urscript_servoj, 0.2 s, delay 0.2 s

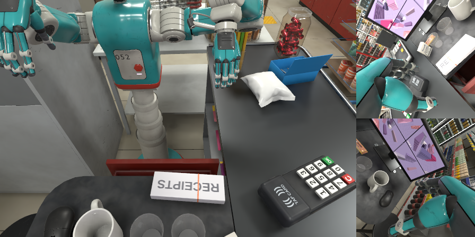R joints 119 4 -49 54 53 -112 37, 414 -34 1202, 0 0 -100, 100 0 0, 63, tips 10 -8 81, 14 69 82, 3 70 83, -8 70 80, -19 69 68. L joints 146 82 -106 117 91 -87 35, 315 260 1088, -1 -1 -100, -100 0 1, 45, tips 10 -4 82, 14 -58 83, 3 -59 83, -8 -60 80, -19 -61 71. Torso joints 340. Camera 700 192 1359, -69 -5 -72, -2 100 -4
servoj([2.0722, 0.0711, -0.8500, 0.9443, 0.9253, -1.9533, 0.6543]) # right
rq_move(0) # right
set_thumb([0.010, -0.008, 0.081]) # right
set_index([0.014, 0.069, 0.082]) # right
set_middle([0.003, 0.070, 0.083]) # right
set_ring([-0.008, 0.070, 0.080]) # right
set_little([-0.019, 0.069, 0.068]) # right
servoj([2.5409, 1.4284, -1.8479, 2.0359, 1.5912, -1.5116, 0.6090]) # left
rq_move(74) # left
set_thumb([0.010, -0.004, 0.082]) # left
set_index([0.014, -0.058, 0.083]) # left
set_middle([0.003, -0.059, 0.083]) # left
set_ring([-0.008, -0.060, 0.080]) # left
set_little([-0.019, -0.061, 0.071]) # left
set_torso([0.340])

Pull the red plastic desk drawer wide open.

servoj([2.0727, 0.0712, -0.8503, 0.9431, 0.9255, -1.9526, 0.6536]) # right
servoj([2.3031, 1.6059, -1.9698, 2.3390, 1.3408, -1.2664, 0.7829]) # left
rq_move(187) # left
set_thumb([0.010, -0.019, 0.081]) # left
set_index([0.014, -0.046, 0.083]) # left
set_middle([0.003, -0.048, 0.082]) # left
set_ring([-0.008, -0.048, 0.080]) # left
set_little([-0.018, -0.049, 0.072]) # left
